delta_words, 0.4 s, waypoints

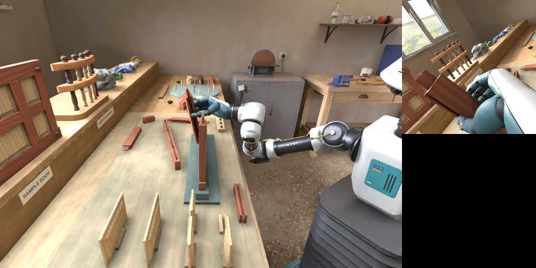R -27 299 798, -95 24 -21, -26 -22 94, 32, tips 14 24 124, 21 71 125, 4 71 125, -13 72 122, -28 69 109. Base. Camera 598, 0 44 90, 100 -1 0

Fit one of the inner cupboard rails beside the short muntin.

R right 42 down 22 away 9 tipnear 9 cw 14 tipleft 12 close 15t500523494i500488497m500494498r500495499l500499500 B500500500
